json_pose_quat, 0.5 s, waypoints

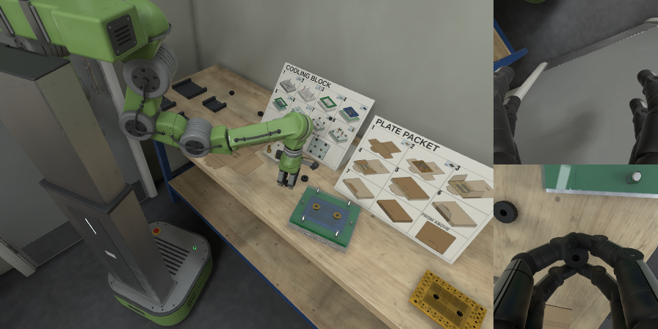R 227 -560 60, 0 0 -100, -100 3 0, 0, tips 19 -2 145, 18 5 145, -18 7 146, -18 -5 146. L 133 489 -9, 0 0 -100, -70 71 0, 126, tips 18 74 147, 18 -74 147, -18 -74 147, -18 74 147. Base. Camera -447 -696 832, 64 28 -71, 41 -91 0
{"right": {"position": [0.227, -0.560, 0.060], "rotation": [0.001, 0.695, -0.719, 0.000], "gripper": 0.000, "thumb": [0.019, -0.002, 0.145], "index": [0.018, 0.005, 0.145], "middle": [-0.018, 0.007, 0.146], "ring": [-0.018, -0.005, 0.146]}, "left": {"position": [0.133, 0.489, -0.009], "rotation": [0.001, 0.381, -0.925, 0.001], "gripper": 0.126, "thumb": [0.018, 0.074, 0.147], "index": [0.018, -0.074, 0.147], "middle": [-0.018, -0.074, 0.147], "ring": [-0.018, 0.074, 0.147]}, "base": [0.000, 0.000, 0.000]}

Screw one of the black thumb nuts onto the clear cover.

{"right": {"position": [0.168, -0.593, 0.136], "rotation": [0.000, 0.735, -0.678, -0.001], "thumb": [0.018, 0.005, 0.142], "index": [0.018, -0.006, 0.139], "middle": [-0.018, -0.007, 0.139], "ring": [-0.018, 0.010, 0.138]}, "base": [0.000, 0.000, -0.001]}
